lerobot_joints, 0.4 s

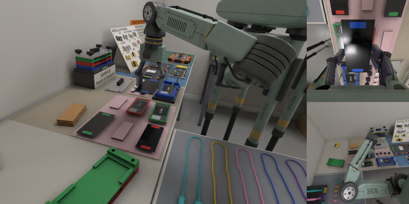R joints -51 109 65 124 -120 -99 54, 556 -100 129, 1 0 -100, 72 -69 0, 72. Torso joints 604. Base. Camera 867 466 381, -45 -76 -46, -88 47 9
{"j1.pos": -51.2, "j2.pos": 109.1, "j3.pos": 64.5, "j4.pos": 124.2, "j5.pos": -119.8, "j6.pos": -98.9, "j7.pos": 54.1, "grip.pos": 60, "t1.pos": 604.5, "forward.pos": 0.0, "left.pos": 0.0, "turn_left.pos": 0.0}

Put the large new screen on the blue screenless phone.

{"j1.pos": -42.3, "j2.pos": 111.9, "j3.pos": 59.8, "j4.pos": 131.0, "j5.pos": -126.2, "j6.pos": -96.1, "j7.pos": 37.1, "grip.pos": 57, "t1.pos": 605.7, "forward.pos": -0.3, "left.pos": 0.0, "turn_left.pos": 0.0}
